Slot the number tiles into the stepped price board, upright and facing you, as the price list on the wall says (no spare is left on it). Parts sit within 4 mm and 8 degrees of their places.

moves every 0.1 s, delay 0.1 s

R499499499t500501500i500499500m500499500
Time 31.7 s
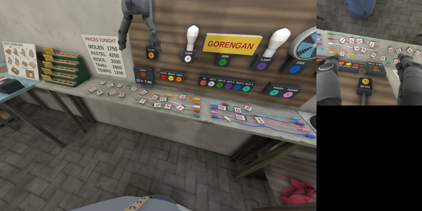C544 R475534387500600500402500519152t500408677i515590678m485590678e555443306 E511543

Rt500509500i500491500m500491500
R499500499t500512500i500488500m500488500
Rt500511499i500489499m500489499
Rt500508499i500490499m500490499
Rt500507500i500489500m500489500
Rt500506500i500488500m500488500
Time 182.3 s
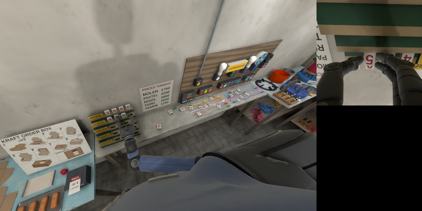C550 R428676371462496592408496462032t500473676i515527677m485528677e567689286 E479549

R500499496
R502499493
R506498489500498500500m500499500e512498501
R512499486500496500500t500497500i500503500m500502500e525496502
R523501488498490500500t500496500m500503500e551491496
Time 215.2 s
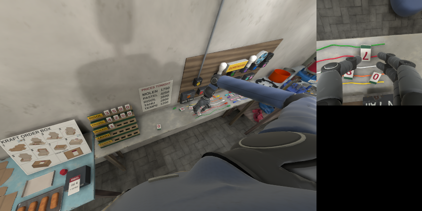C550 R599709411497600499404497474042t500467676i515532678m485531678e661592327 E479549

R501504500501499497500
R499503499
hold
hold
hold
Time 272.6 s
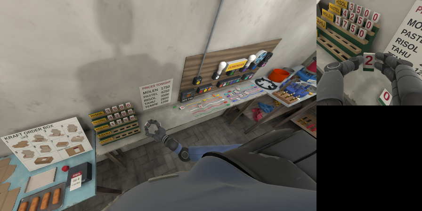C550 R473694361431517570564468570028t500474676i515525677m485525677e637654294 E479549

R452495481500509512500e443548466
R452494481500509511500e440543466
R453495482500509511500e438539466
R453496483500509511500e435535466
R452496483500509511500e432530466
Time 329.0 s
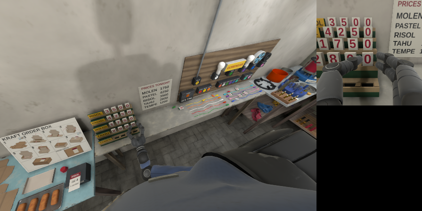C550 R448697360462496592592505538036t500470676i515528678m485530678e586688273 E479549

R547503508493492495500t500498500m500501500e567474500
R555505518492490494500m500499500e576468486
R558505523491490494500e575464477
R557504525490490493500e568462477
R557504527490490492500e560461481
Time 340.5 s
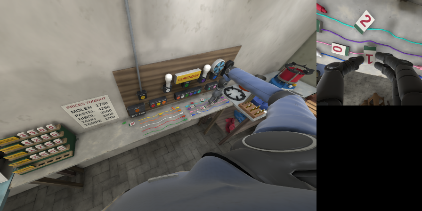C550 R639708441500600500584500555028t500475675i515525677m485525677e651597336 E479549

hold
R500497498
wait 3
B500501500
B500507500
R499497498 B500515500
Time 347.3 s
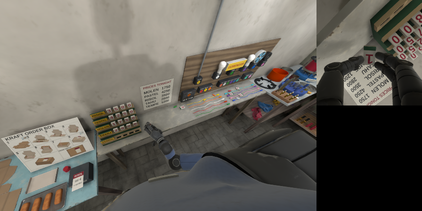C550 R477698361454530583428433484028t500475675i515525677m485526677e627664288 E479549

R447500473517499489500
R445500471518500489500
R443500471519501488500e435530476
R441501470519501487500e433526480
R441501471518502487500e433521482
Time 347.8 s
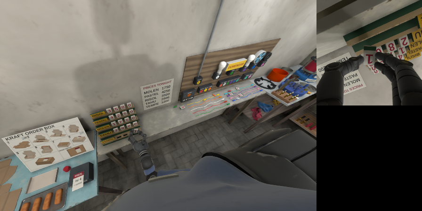C550 R448699347458511590416458466028t500475675i515525677m485526677e594685273 E479549

R442503472518503487500e433517482
R447504478516502489500e441512476
R455505486513502491500e452508466
R468505494509501493500e467504473
R481505501505500496500
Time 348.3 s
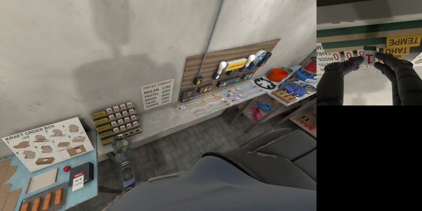C550 R421701336462492592409487462028t500475675i515525677m485526677e562693259 E479549

R491504506
R496502505
R498501503
hold
hold
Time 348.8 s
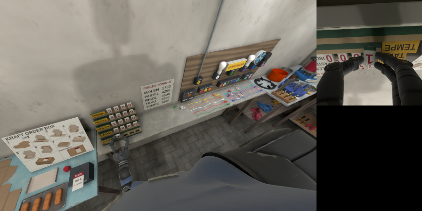C550 R417703339462490592408490461028t500475675i515525677m485526677e556694257 E479549

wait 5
R499500499
hold
hold
hold
R500499500
R499500501
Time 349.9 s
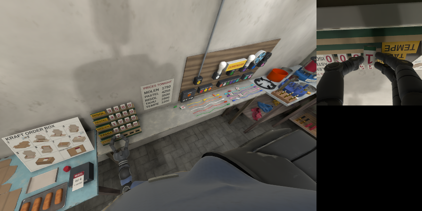C550 R417703339462491592408490461028t500475675i515525677m485526677e556694258 E479549

R499500502
R499500502
R499501502
R499503502
R499503501
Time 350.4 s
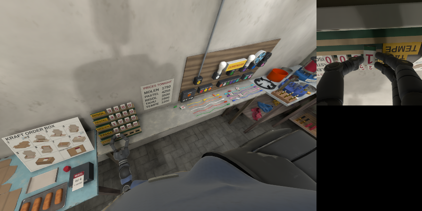C550 R417703340462491592408490461028t500475675i515525677m485526677e555694258 E479549

R499503500
R499502499
R499502499
R499502499
hold
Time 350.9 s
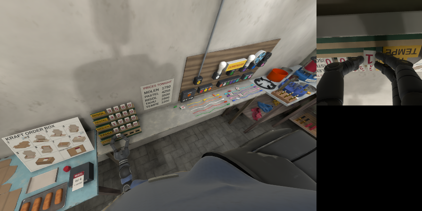C550 R417705341462490592408490461028t500475676i515525677m485525677e555694258 E479549

R499502499
R499504499
R499505499
R499505499t500511496i500491497
Rt500505498i500496499m500496499
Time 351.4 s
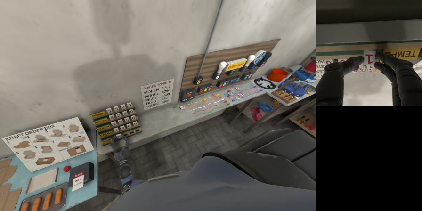C550 R417707341462490592408490461028t500475676i515525677m485525677e554694258 E479549

Rt500499500i500501500m500501500
Rt500498500i500502500m500502500
hold
hold
hold
R500499497
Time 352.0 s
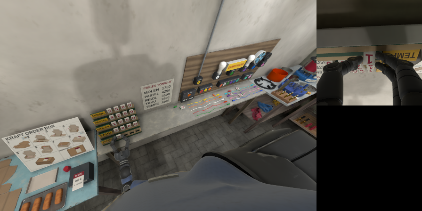C550 R417708341462491592409490461032t500472676i515525677m485527677e554694258 E479549

R502499494t500501500i500502501
R507498491i500502501
R513498490t500496500i500504500m500503500
R524498493499498500500i500504500m500504500
R536499499498497500500t500495501e545496510
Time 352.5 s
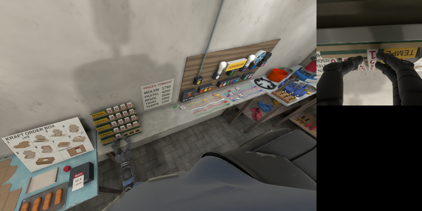C550 R421708337461491592409490461035t500471676i515529677m485529678e558694256 E479549

R549500508497496500500e560491518
R556500516497495500500i500501501e569486523
R559499521497494500500e573480526
R559499523496494500500e572476528
R558499525496494499500e570471529
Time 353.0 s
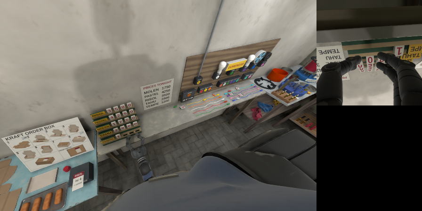C550 R448708345453497588412487453042t500467677i515532678m485531678e589688265 E479549

R557500526496494499500e567466529
R556499527496495499500e563462529
R556499529497495499500e560459529
R555498531496495498500e558455530
R555498532496495498500e554452529
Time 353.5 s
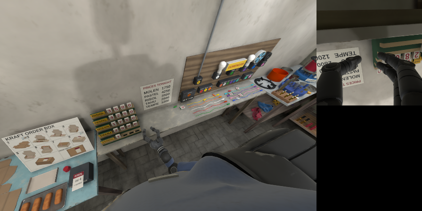C550 R478708360445505583417485446042t500467677i515531678m485531678e623669281 E479549

R554498532496496498500e550449528
R554498533495496497500
R553497533495496496500
R553497533494495496500
R553497533494495496500
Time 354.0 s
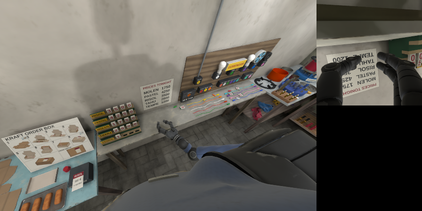C550 R507708377439515578421484441042t500467677i515531678m485531678e649642295 E479549

R554496534494496496500
R553496534493496495500e528440521
R552496535493496495500e524441520
R552496535493496495500e520445516
R552496535492496495500
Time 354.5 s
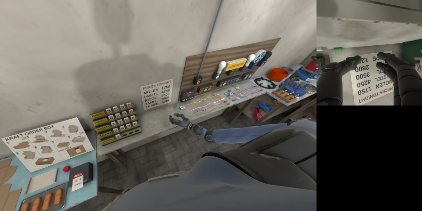C550 R535707396435529570425482437042t500467677i515531678m485531678e664612306 E479549

R552495536492496495500
R552496535492496495500
R551496536492496495500
R551496537491496494500
R551496537491496494500
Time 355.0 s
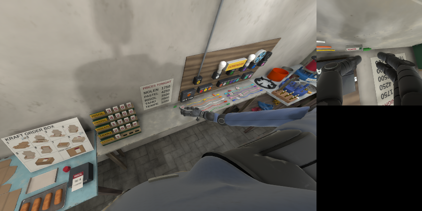C550 R562706416433544560428479434042t500467677i515531678m485531678e671588310 E479549

R551496537491497494500
R550496537491497494500
R549495537491496494500
R550495538491496494500
R550496536491497494500
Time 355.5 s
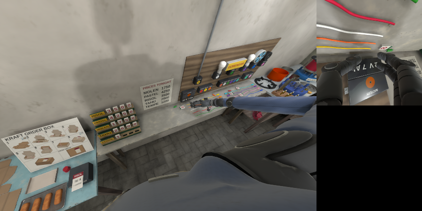C550 R590705436434559547430476433042t500467677i515531678m485531678e671580314 E479549

R545496532491498495500
R538496527493498495500
R527497519495499496500
R515497511
R506498504499500498500
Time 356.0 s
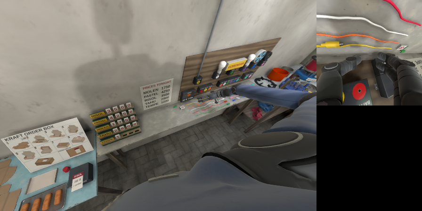C550 R611705450437569536431472434042t500467677i515531678m485531678e666584321 E479549

R501498500
hold
hold
hold
hold
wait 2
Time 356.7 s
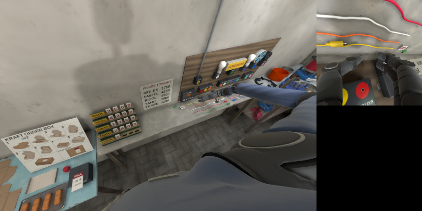C550 R611705451438570536430472434042t500467677i515531678m485531678e666585322 E479549

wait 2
B500498500
B500495500
B500492500
B500490500
B500488500
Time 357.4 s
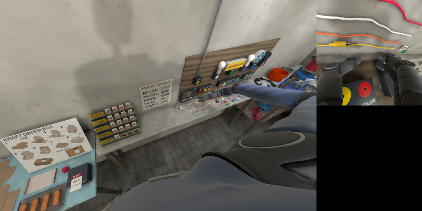C550 R612705451438570536430472434042t500467677i515531678m485531678e665585322 E479549

B500485500
B501482500
B501480501
B500478501
B500475500
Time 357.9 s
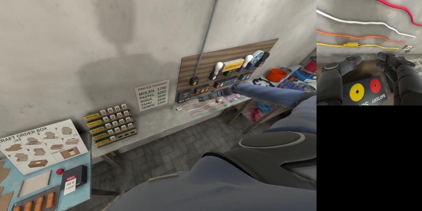C550 R612705451438570536430472434042t500467677i515531678m485531678e665585322 E479549

B501473500
B501471500
B500470500
B500468500
B501466501
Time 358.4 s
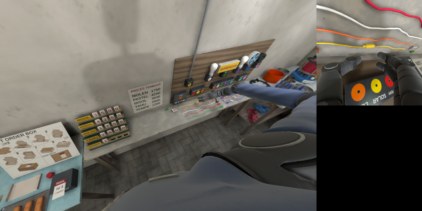C550 R612705451438570536430472434042t500467677i515531678m485531678e664585321 E479549

B501464501
B501463500
B500461500
B500460500
B501459500
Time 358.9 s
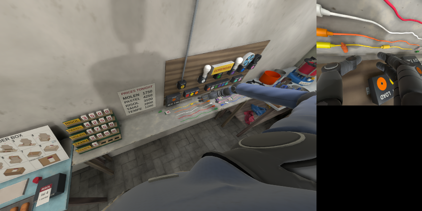C550 R612705451438570536430472434042t500467677i515531678m485531678e664585321 E479549

B501459500
B501458501
B501458501
B501457500
B500457500
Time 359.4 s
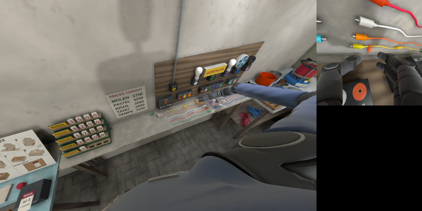C550 R611705451438570536430472434042t500467677i515531678m485531678e663585321 E479549

B500457501
B501457501
B501457500
B501457500
B501458500
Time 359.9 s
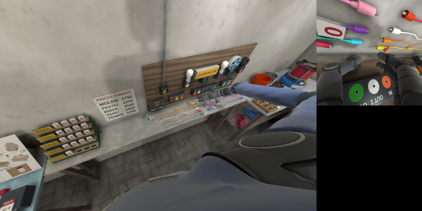C550 R611705451438570536430472434042t500467677i515531678m485531678e663585321 E479549

B501459500
B500460500
B500461501
B501462501
B501463500
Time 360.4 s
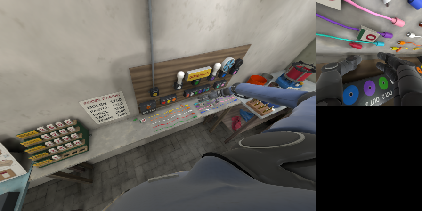C550 R611705451438570536430472434042t500467677i515531678m485531678e664584321 E479549

B501465500
B501467501
B500469500
B500471500
B501472500
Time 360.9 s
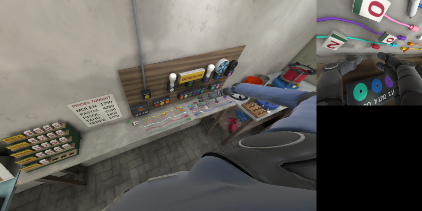C550 R611705451438570536430472434042t500467677i515531678m485531678e664584321 E479549

B501474500
B500476500
B500479501
R499497498 B500481501
B500483500
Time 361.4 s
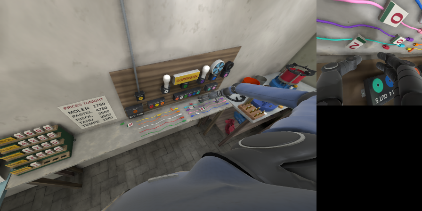C550 R611705451438570536430472434042t500467677i515531678m485531678e664584321 E479549

B500486500
B501489500
B500491500
B500493500
hold
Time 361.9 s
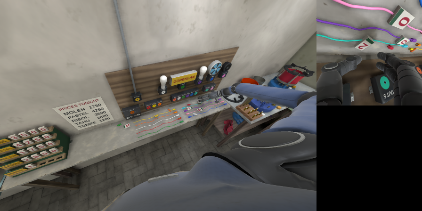C550 R611705451438570536430472434042t500467677i515531678m485531678e665584322 E479549

hold
hold
hold
hold
R498506502
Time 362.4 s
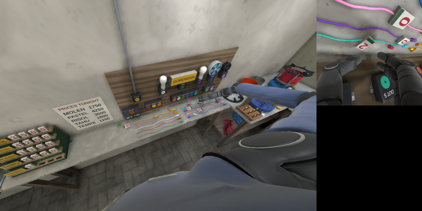C550 R611704451438570536430472434042t500467677i515531678m485531678e666584322 E479549

R495512505
R495509504
R499501501500501500500
hold
hold
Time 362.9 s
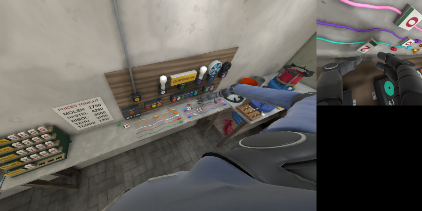C550 R610709452438570536430472434042t500467677i515531678m485531678e663588324 E479549

hold
hold
hold
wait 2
R500497499
hold
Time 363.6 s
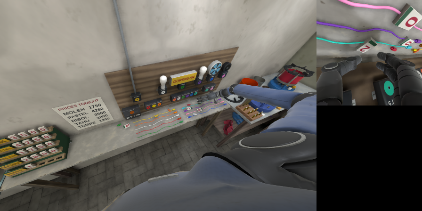C550 R610708452438570536430472434042t500467677i515531678m485531678e664588324 E479549

hold
hold
R497503503
R495508506
R496510505
R499508500
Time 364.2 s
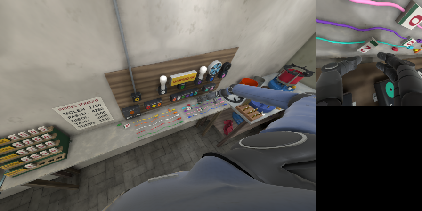C550 R609710454438570536430472434042t500467677i515531678m485531678e662591326 E479549

R499505495
R500502492
R500500487
R499499483
R498498480
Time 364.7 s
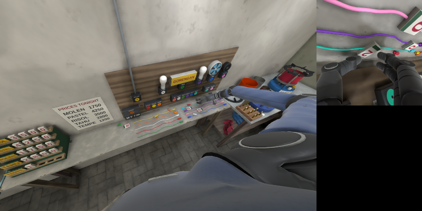C550 R609714452438570536430472434042t500467677i515531678m485531678e662592324 E479549

R499498480
R499498480
R498498482
R498498486
R499498490
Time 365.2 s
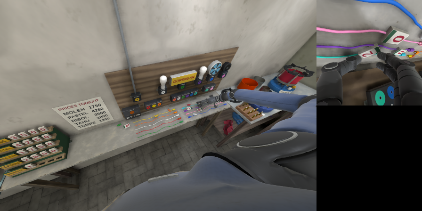C550 R609714443438570536430472434042t500467677i515531678m485531678e667586319 E479549

R500495496
R500492500
R500492501
R499492500
R499490501499500500500
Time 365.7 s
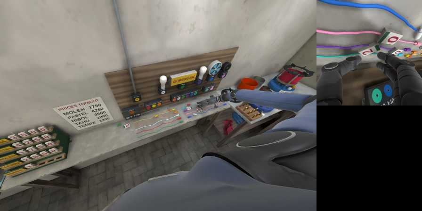C550 R609712441438570536430472434042t500467677i515531678m485531678e668584318 E479549

R500487504496501500500
R500483511490503499500
R499482517484506497500
R500486515481508494500
R501492509480508492500
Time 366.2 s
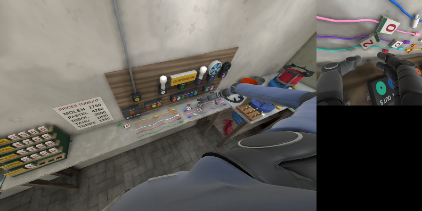C550 R609706446441575530426465442042t500467677i515531678m485531678e666584322 E479549

R501495504479509490500
R501495499479513485500
R501496492479516481500
R500497487482518478500
R498501485486520477500
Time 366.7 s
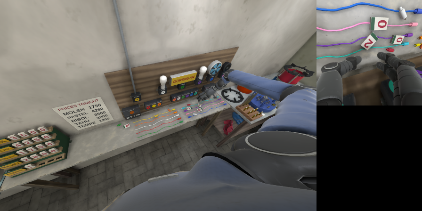C550 R611704446463592510409467474042t500467677i515531678m485531678e656587335 E479549

R497508484490519479500
R497513486494517482500
R496513490497512487500
R498510494498507492500
R498504497499503496500
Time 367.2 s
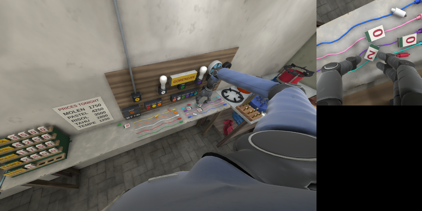C550 R611709440497600501400497508042t500467677i515531678m485531678e650590342 E479549

hold
hold
hold
hold
R499500499500505500500
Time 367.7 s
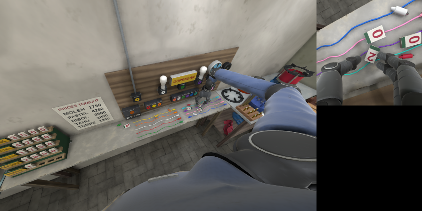C550 R611711439500600500401500510042t500467677i515531678m485531678e648592343 E479549

R498501499500509500500
R498501499500510500500
R498500499500510500500
R498500499500510500500
R498500499500511500500
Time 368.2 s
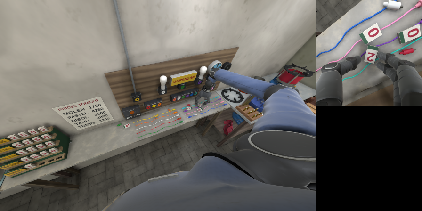C550 R610712440500600500403500526042t500467677i515531678m485531678e647593343 E479549

R498500499500511500500
R497500499500509500500
R498505499500506500500
R499509499t500502500i500498500m500498501
R499509498t500504499i500496499m500498500
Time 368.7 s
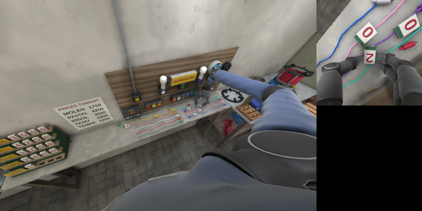C550 R610715440500600500409500541042t500467677i515531678m485531678e646595344 E479549

R500506498t500502500i500498499m500498500
R500502499
Ri500501500
Rt500504500i500496500m500492500
Rm500491500
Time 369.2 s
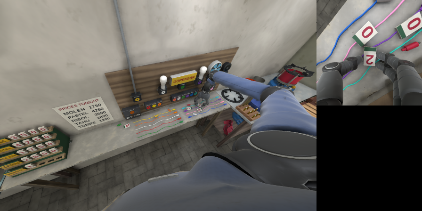C550 R610717440500600500409500541037t500470676i515529678m485530678e646596344 E479549

Rm500496500
Rt500499500i500496500
Ri500501500
Rt500505499i500497499m500495499
Rt500512497i500493498m500492498
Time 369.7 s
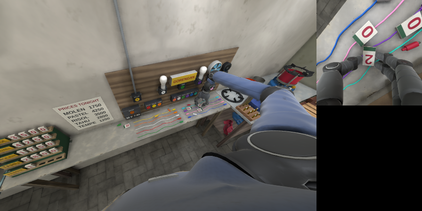C550 R610717440500600500409500541032t500471676i515525678m485525678e646596344 E479549

Rt500516495i500489497m500488497
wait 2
R499496498
R500491497
R501484495
R502479492
